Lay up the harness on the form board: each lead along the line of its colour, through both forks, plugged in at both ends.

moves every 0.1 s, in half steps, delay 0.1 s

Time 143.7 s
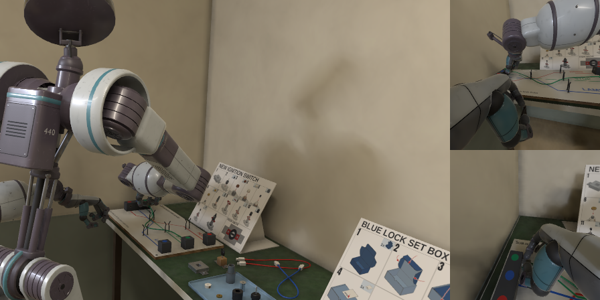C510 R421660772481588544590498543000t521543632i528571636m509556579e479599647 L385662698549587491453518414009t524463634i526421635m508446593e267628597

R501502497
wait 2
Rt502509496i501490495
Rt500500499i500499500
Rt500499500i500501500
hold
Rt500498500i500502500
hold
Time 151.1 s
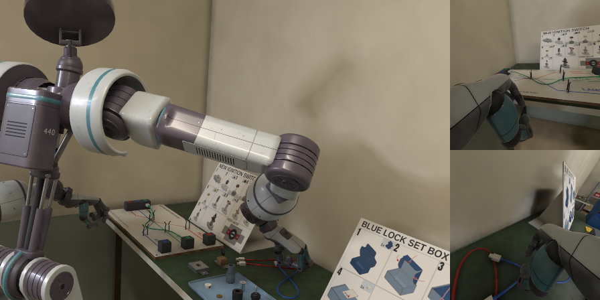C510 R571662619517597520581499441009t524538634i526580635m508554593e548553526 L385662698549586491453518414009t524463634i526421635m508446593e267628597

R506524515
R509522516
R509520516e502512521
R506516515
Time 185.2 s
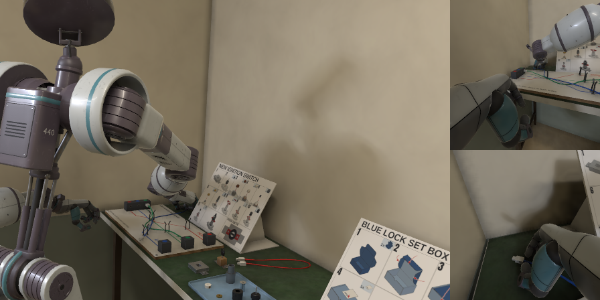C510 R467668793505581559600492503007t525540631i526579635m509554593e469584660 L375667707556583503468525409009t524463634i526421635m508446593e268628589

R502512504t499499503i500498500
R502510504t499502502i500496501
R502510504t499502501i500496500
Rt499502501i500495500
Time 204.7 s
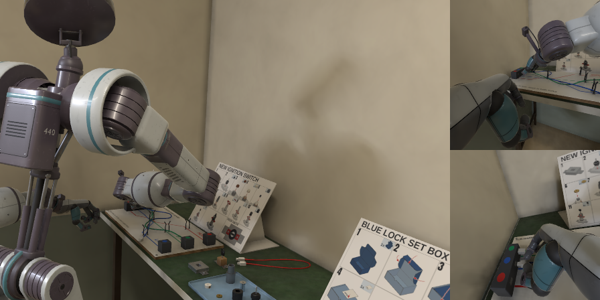C510 R415659763471569566591500541000t520543633i527571636m509556578e488600641 L375667707556583503468525409009t524463634i526421635m508446593e268627589

hold
R498500501499502503500
R499500503499504503500t501508497
R500500504499504503500
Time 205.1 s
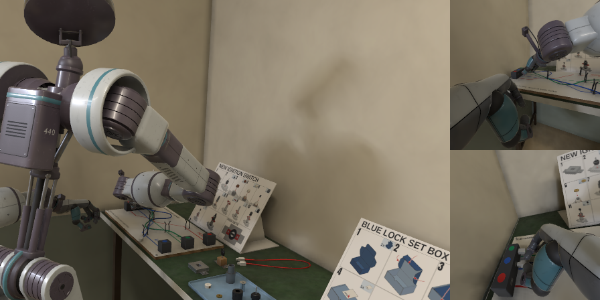C510 R415660763471569566592502539000t520543633i527571636m509556578e488600641 L375667707556583503468525409009t524463634i526421635m508446593e268627589

R500500504500502504500
R499500503
hold
hold
hold
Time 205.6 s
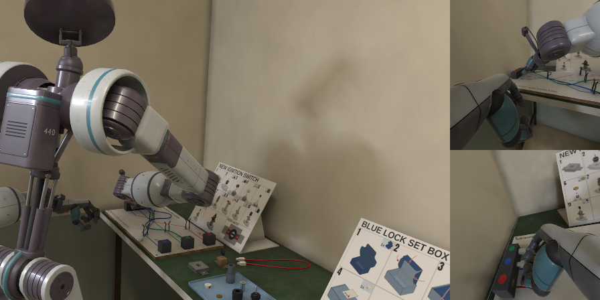C510 R415660764470569566592503539000t520543633i527571636m509556578e487601641 L375667707556583503468525409009t524463634i526421635m508446593e268627589

hold
R498498501495506498500
R497496503489512496500
R495498504t502509496i502489493
R498502505
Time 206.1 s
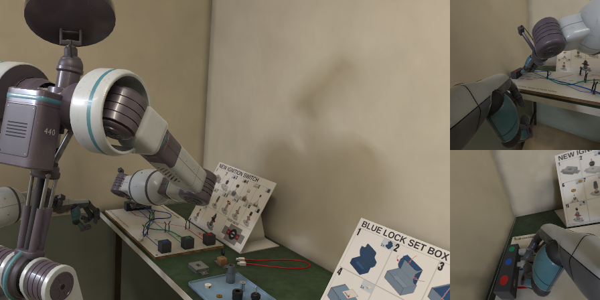C510 R415659764475572564594503533000t520543633i527571636m509556578e484600643 L375667707556583503468525409009t524463634i526421635m508446593e268628589

R497502503498502501500t502508497i502490494
R497498503497500503500
R498498505496500506500t502509497i502489494
R498498505496500506500t503511495i503487492
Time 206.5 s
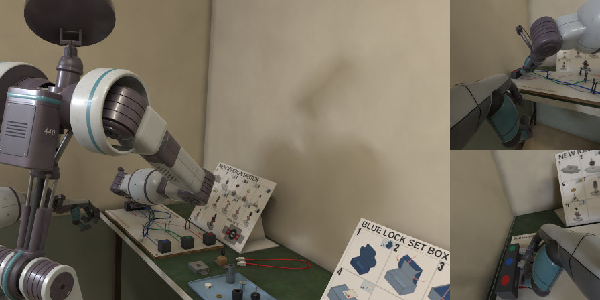C510 R414659765473573563594506533000t519543633i527571636m509556578e484600643 L375667707556583503468525409009t524463634i526421635m508446593e268627589

R496500506t507514494i503486492
R495502504501500497500t507515493i503484491
R495500504504500494500t507517492i503483490e492494508
R495500504507500491500t507519491i503481489e491494510
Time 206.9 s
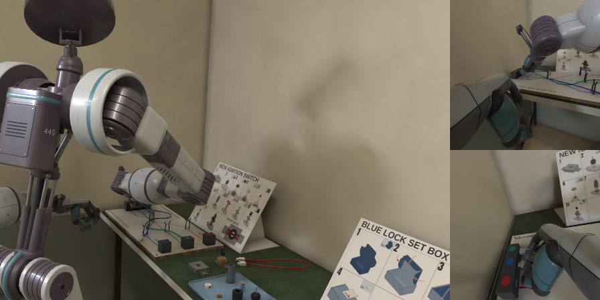C510 R414659765474573563594505533000t519543633i527571636m509556578e483600643 L375667707556583503468525409009t524463634i526421635m508446593e268627589

R495502504507500491500
R495504504504500494500
R498500505500500500500i503481488
R498500505496500506500
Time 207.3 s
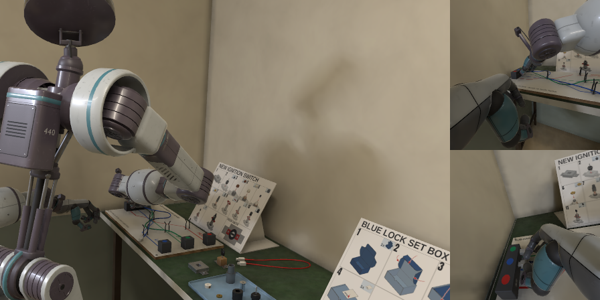C510 R414659765476572565594501533000t520544633i527572637m509556578e483600644 L375667707556583503468525409009t524463634i526421635m508446593e268628589

R498500505496500506500
hold
hold
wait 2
R496502506500502500500
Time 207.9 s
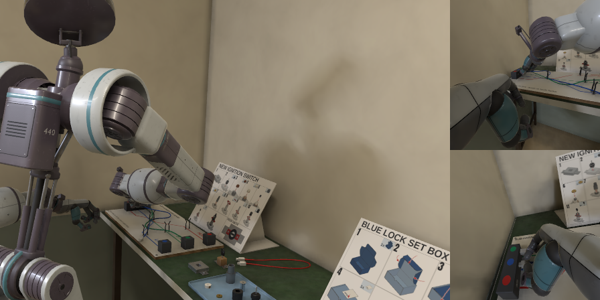C510 R414659765475572564594503533000t519544633i527572637m509556578e483600644 L375667707556583503468525409009t524463634i526421635m508446593e268627589

R495502509500504500500
R493502509498504501500
R492504512498504501500
R491504515500504500500
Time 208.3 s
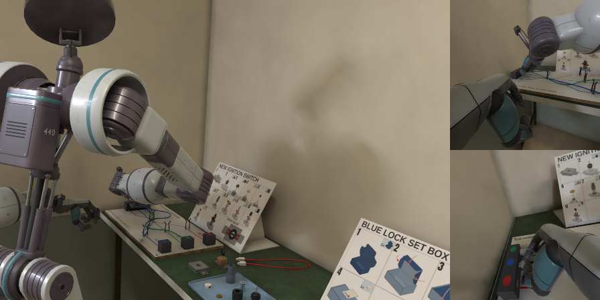C510 R414659765477573565595503531000t519544633i527572637m509556578e481600644 L375667707556583503468525409009t524463634i526421635m508446593e268628589

R489504516500504500500
R488504518500504500500
R486504519500504500500
R488504518
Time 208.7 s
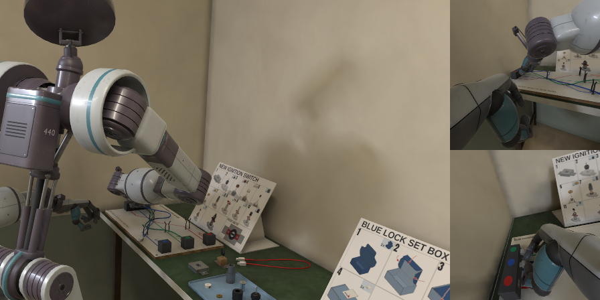C510 R413659766479572566596503528000t518544632i527572637m509556578e479601645 L375667707556583503468525409009t524463634i526421635m508446593e268628589

hold
hold
hold
hold
